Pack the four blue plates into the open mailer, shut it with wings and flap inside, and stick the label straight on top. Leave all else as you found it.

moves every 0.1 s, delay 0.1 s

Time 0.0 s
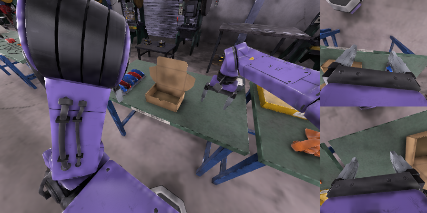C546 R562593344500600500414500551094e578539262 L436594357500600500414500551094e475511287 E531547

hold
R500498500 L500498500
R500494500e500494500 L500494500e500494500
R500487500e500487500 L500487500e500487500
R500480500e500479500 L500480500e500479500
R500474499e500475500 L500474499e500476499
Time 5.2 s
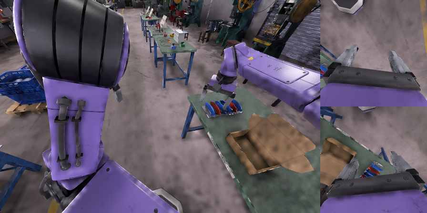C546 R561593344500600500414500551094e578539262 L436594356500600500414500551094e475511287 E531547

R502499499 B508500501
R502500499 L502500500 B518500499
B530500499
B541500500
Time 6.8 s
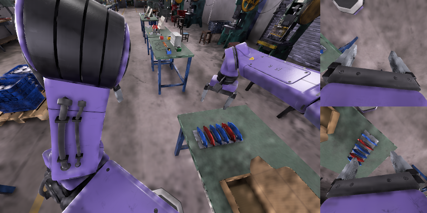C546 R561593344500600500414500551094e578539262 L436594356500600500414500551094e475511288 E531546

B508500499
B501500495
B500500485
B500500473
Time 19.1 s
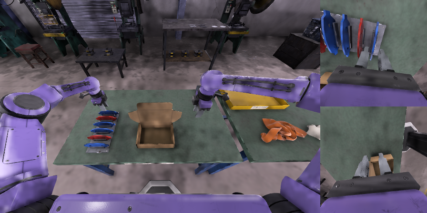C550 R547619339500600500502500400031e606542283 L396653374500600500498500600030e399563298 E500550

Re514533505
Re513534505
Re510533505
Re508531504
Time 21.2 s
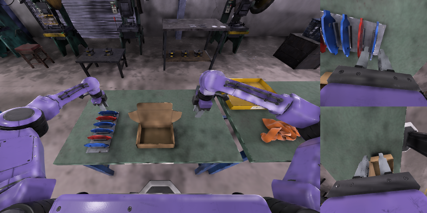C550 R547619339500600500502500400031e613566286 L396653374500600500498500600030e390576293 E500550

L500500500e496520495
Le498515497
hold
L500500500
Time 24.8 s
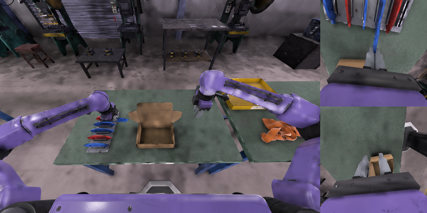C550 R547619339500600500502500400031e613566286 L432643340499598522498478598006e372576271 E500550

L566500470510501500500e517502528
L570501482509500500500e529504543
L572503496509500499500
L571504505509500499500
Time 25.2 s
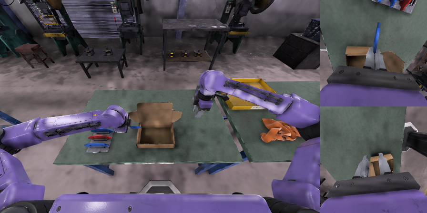C550 R548619339500600500502500400031e613566286 L456643330498594534499466594006e381577285 E500550

L569505510510500499500e554506548
L564504511509500500500e555506541
L552503509507501499500e547506529
L537501507505501500500e535503519
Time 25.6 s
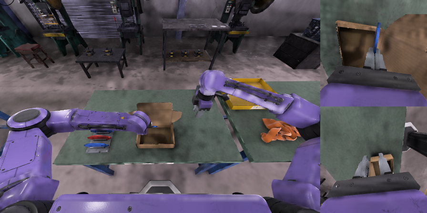C550 R547619339500600500502500400031e613566286 L480645333498590544498456590006e401579300 E500550

L519500504
L507499502502500500500
hold
hold
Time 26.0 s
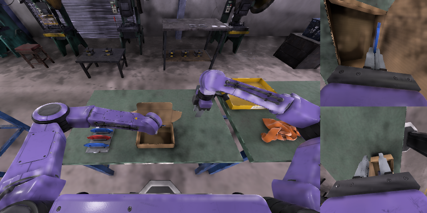C550 R547619339500600500502500400031e613566286 L487645335499588547499453588006e406579303 E500550

hold
L501507503
L502517506
L504529510e507518501
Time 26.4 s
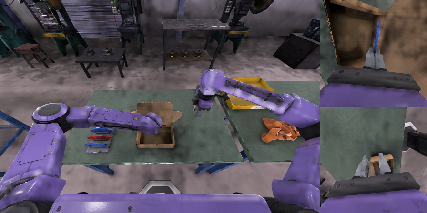C550 R547619339500600500502500400031e613566286 L487647336499588547499453588006e407580303 E500550

L505536512e509522501
L505537512e511521501
L504534510e509519500
L502525507
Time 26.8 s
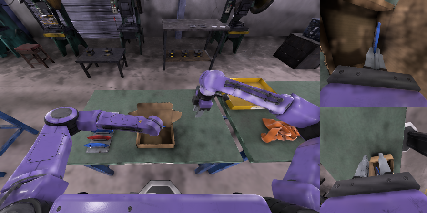C550 R547619339500600500502500400031e613566286 L489660340499588547499453588006e411588303 E500550

L500519503
L500510501
L500504499500500500513
L500502496
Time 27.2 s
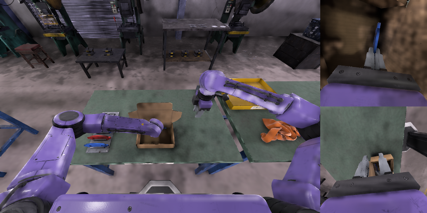C550 R547619339500600500502500400031e613566286 L489667342499588547499453588006e412591303 E500550

L500503493500500500517
L500503491
L500502491500500500508
L500502490
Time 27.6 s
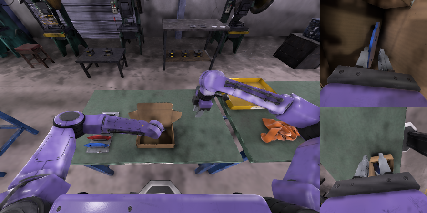C550 R547619339500600500502500400031e613566286 L489668339499588547499453588039e411591303 E500550

L500502491500500500507
L500502491
L500502493
L500501495
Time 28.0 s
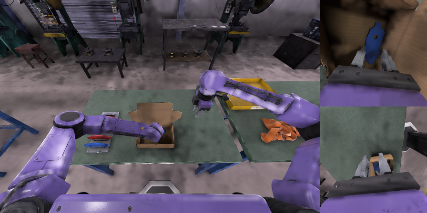C550 R547619339500600500502500400031e613566286 L489668336499588547499453588046e411591303 E500550

hold
L500500499
hold
hold
L500491500500500500497e496499499
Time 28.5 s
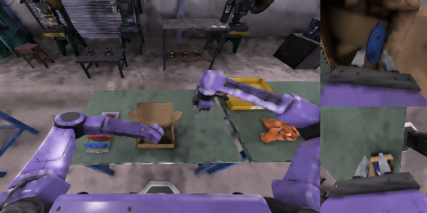C550 R547619339500600500502500400031e613566286 L489669335499588547499453588046e411591303 E500550

L500480499500500500491
L498464499
L493456497498500500497e486477499
L474459494494500500500e469477490
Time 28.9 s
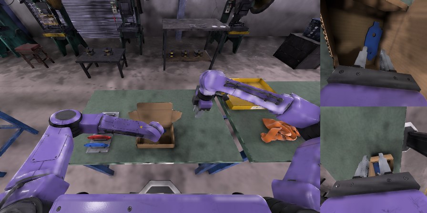C550 R547619339500600500502500400031e613566286 L489658335499588547499453588034e408586303 E500550

L454470489490500500500e451479478
L436482486487499500500e440482466
L428489485485499500497e439485457
L425494488485500500500e443491450
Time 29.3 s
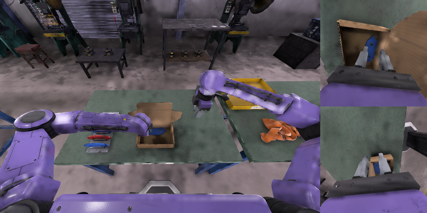C550 R547619339500600500502500400031e613566286 L472650331499593536499464593031e395581296 E500550

L425496494485500500500e451494448
L426499503487500500500
L427502512488499500500
L428504521490499501500
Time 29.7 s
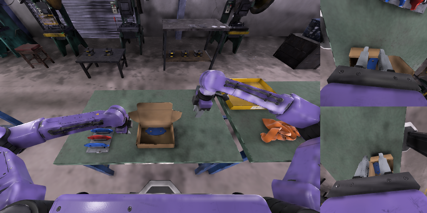C550 R547619339500600500502500400031e613566286 L442649330500598518499482598031e374578274 E500550

L430505527491500501500
L432506530492500501500e494502488
L433506531493500500500
L436506529494500500500
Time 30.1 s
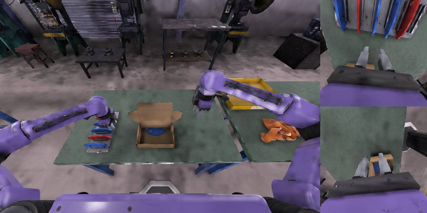C550 R547619339500600500502500400031e613566286 L420650339500600508499492600031e371577269 E500550

L440505527494500500500
L453504521495500501500
L467502515497499501500
L483501509
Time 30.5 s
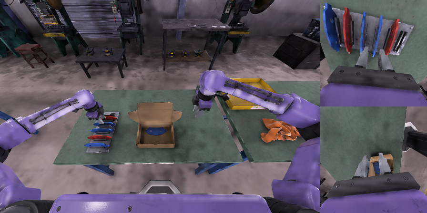C550 R548619339500600500502500400031e613566286 L400652348500600501499499600031e372577270 E500550

hold
hold
hold
hold
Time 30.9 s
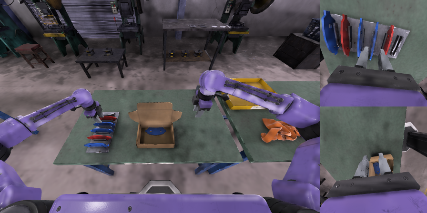C550 R547619339500600500502500400031e613566286 L397652349500600500498500600031e372577271 E500550

hold
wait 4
L500507500500500500497
L500514500500500500495
L500522500
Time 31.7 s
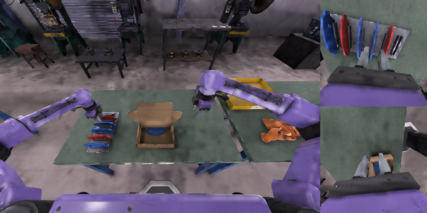C550 R547619339500600500502500400031e613566286 L397654349500600501498499600026e372577271 E500550

L500525500e503511504
L500525500
L500521499
L500513500
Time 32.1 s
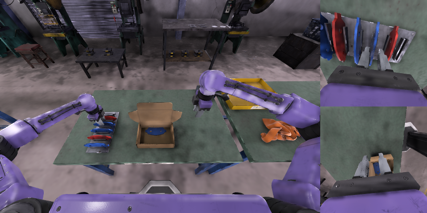C550 R547619339500600500502500400031e613566286 L397663349500600500498500600026e374581273 E500550

L500506499500500500474
hold
hold
L500500500
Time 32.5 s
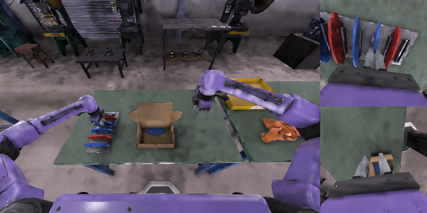C550 R547619339500600500502500400031e613566286 L397665349500600500498500600006e374582273 E500550

L500498500
L500490500
L500479500
L502463500
L506452498501500500500
L520452490504500500500
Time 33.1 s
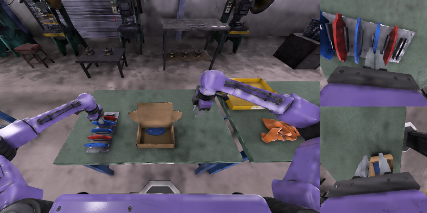C550 R548619339500600500502500400031e613566286 L397659349500600500498500600006e373579272 E500550

L537461482506500500500
Re500500500 L553476473509500500500e492497483
L563486469510500500500
L568493467511501500500
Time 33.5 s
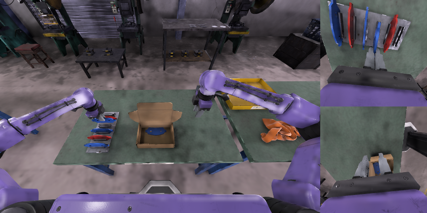C550 R548619339500600500502500400031e613566286 L411644343499600509498491600006e370576265 E500550

L569494468511501499500
L570496472512501499500
L571497477511500499500e514502527
L572499485511500500500e525505542
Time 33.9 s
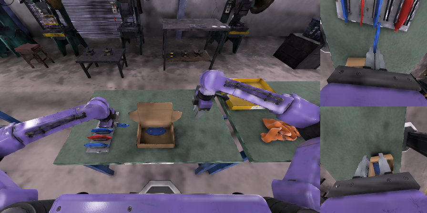C550 R547619339500600500502500400031e613566286 L436642332499597524498476597006e372575270 E500550

L572501493510500500500e533506550
L572502502510500499500e543504554
L571503509510500499500e551506553
L569504512510501499500
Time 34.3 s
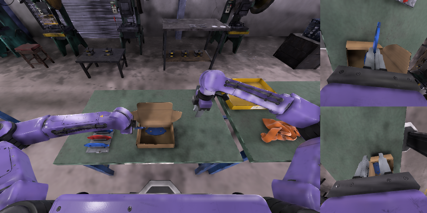C550 R547619339500600500502500400031e613566286 L459643330498594535498465594006e381577285 E500550

L565505512509501499500
L551503510507500500500
L536502508505500500500e536504519
L519500505e519504509
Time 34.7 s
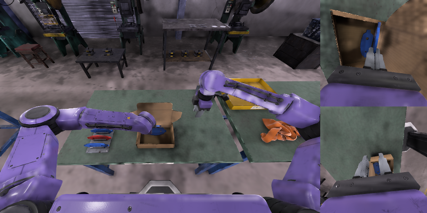C550 R547620339500600500502500400031e613566286 L484645334499589545499455589006e404579302 E500550

hold
hold
hold
L500499499501500500500
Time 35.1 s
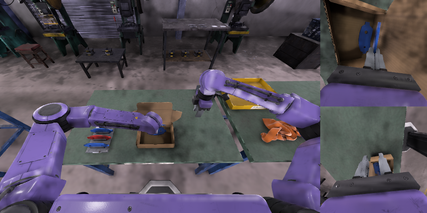C550 R548619339500600500502500400031e613566286 L487645335499588547499453588006e406579303 E500550

hold
hold
L501506503
L502515506
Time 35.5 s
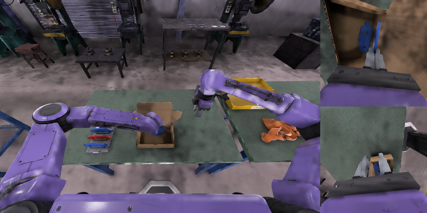C550 R547619339500600500502500400031e613566286 L487645335499588547499453588006e406579303 E500550

L504527510e507517501
L505534512
L505535512
L504532510
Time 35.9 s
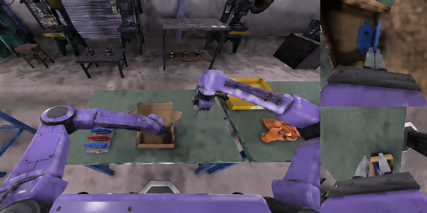C550 R547619339500600500502500400031e613566286 L489654338499588547499453588006e409585303 E500550

L503524506
L501517503e503511499
L500508501
L500504499500500500513
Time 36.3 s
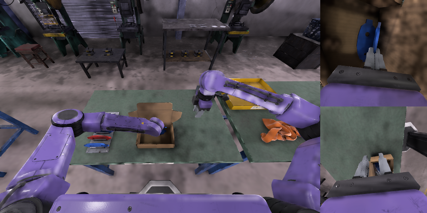C550 R547620339500600500502500400031e613566286 L490664341499588547499453588006e412589304 E500550

L500502496
L500502493500500500524
L500501491
L500501491500500500508
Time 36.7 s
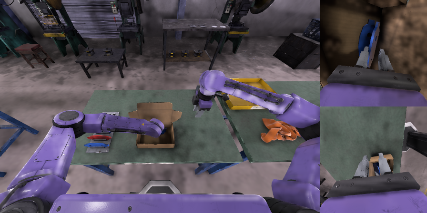C550 R547619339500600500502500400031e613566286 L490665340499588547499453588031e411590303 E500550

L500502490
L500502491500500500506
L500501491
L500501492
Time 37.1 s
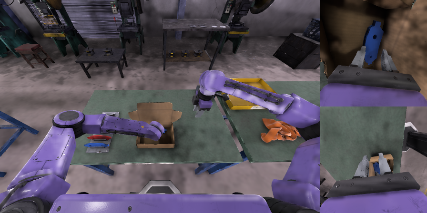C550 R547619339500600500502500400031e613566286 L490666337499588547499453588046e411590303 E500550

L500501495
hold
L500500499
hold
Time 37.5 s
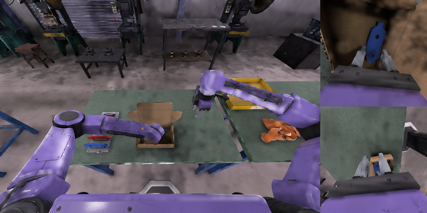C550 R547619339500600500502500400031e613566286 L490666335499588547499453588046e411590303 E500550

hold
L500491500500500500497e498497500
L500481500500500500492e496493500
L498466499e493486500
L493458498498500500497e488478499
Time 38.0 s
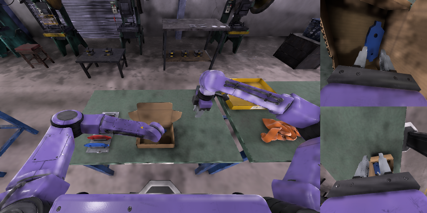C550 R547619339500600500502500400031e613566286 L490660335499588547499453588038e410588303 E500550

L475462494494500500500e471477491
L455472490490499500500e455480480
L438485486487499500500e444486468
L430491485486500500496e441490458
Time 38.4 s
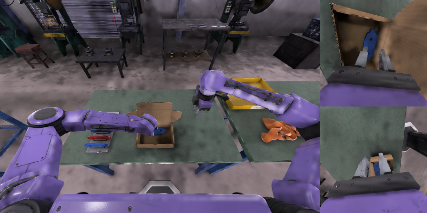C550 R547619339500600500502500400031e613566286 L476649332499592539498461592035e396581297 E500550

L427497486485500500500e444492452
L427499490486500500500e451494449
L428501496487499500500e458495449
L428502501488500501500e466496452
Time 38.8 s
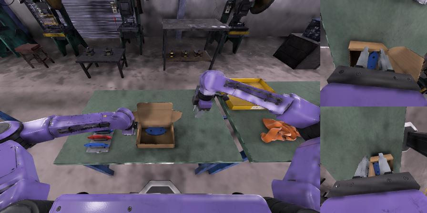C550 R547619339500600500502500400031e613566286 L451648328500597522498478597031e377578279 E500550

L427504507489500501500
L427506511491500501500
L428507514492500500500
L429506515492500500500
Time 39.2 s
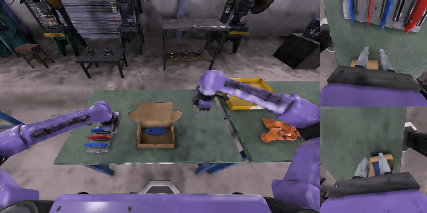C550 R547619339500600500502500400031e613566286 L424650331500599510499489599031e369577265 E500550

L433505515493500500500
L439505514494500501500
L452505510495499501500
L466503507496499501500
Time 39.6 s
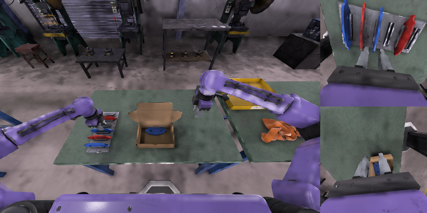C550 R547619339500600500502500400031e613566286 L402652336500600502499498600031e368577261 E500550

L482501504
hold
hold
hold
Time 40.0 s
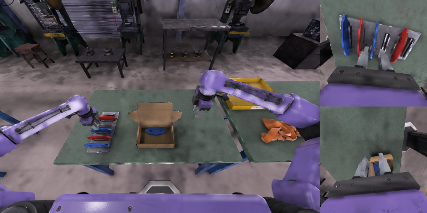C550 R547619339500600500502500400031e613566286 L397652337500600500498500600031e368577261 E500550

L499507501500501500497
L498515501500501500495e502507503
L498523501
L499526500
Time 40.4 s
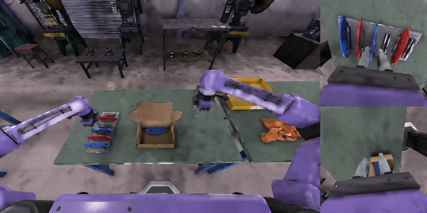C550 R547619339500600500502500400031e613566286 L397655337499600500499500600026e368577262 E500550

L500524500
L500520500
L500513500
L500506500500500500474
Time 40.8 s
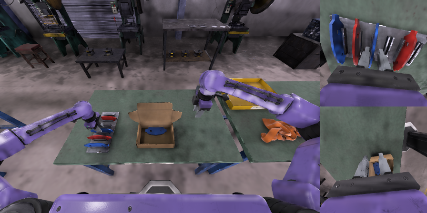C550 R547619339500600500502500400031e613566286 L397664337499600500499500600026e369580264 E500550

hold
hold
hold
L500498501
L500490501
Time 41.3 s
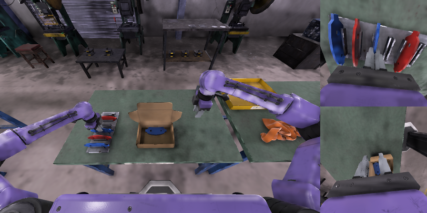C550 R547619339500600500502500400031e613566286 L397665337499600499499501600006e369580264 E500550

L500479501
L501463501
L505454500502500500500
L520454496504500500500
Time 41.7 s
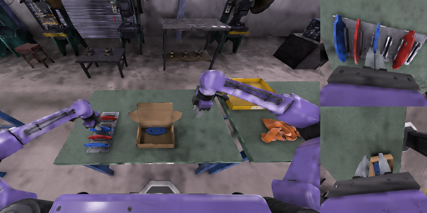C550 R548619339500600500502500400031e613566286 L397657337500600500499500600006e368577261 E500550

L537460491507500500500
L555472487509500500500
L566483484511500500500e501500501
L572492483512500500500e505502511
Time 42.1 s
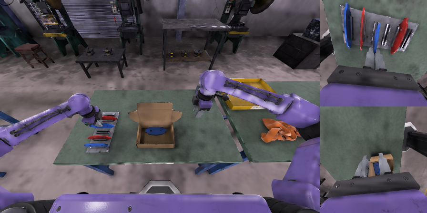C550 R548619339500600500502500400031e613566286 L408645335499600507498493600006e367575259 E500550

L574495484512500499500e507503519
L573496487512501499500e513503530
L573497491512501499500
L572499497511500500500
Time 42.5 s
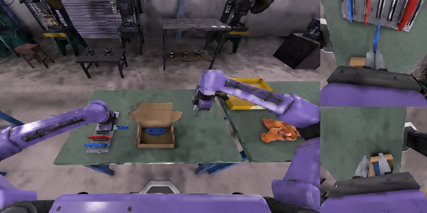C550 R547619339500600500502500400031e613566286 L437642329499597524499476597006e371577270 E500550

L572500502510500500500
L571502507510500500500e545506556
L569503511510501499500
L566504512509500499500
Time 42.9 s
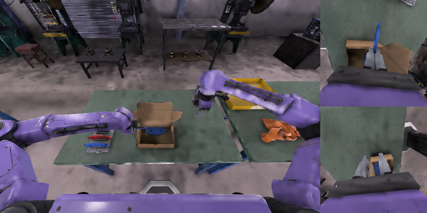C550 R547619339500600500502500400031e613566286 L463643330498593537498463593006e387578290 E500550

L562504512509500499500e555506539
L550503510507500500500e545507528
L536502508505501500500e534505518
L519500504503500500500
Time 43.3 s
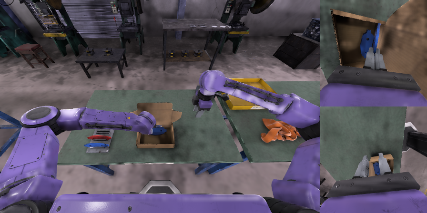C550 R547620339500600500502500400031e613566286 L484645334499589545498455589006e404580302 E500550

hold
L500498501501500500500
hold
hold
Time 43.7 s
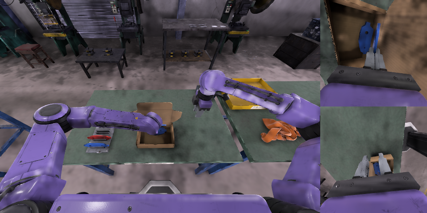C550 R547619339500600500502500400031e613566286 L488645335499588547498453588006e406580303 E500550

L501507503
L502515506
L503526510e507516501
L504531513e509519501
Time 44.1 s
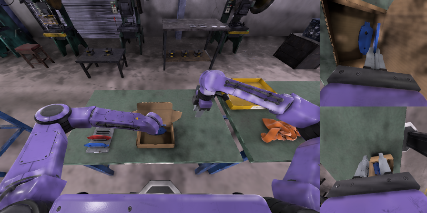C550 R547619339500600500502500400031e613566286 L488649337499588547499453588006e407582303 E500550

L505532512e508521500
L504528509e507516500
L502522505
L501515503
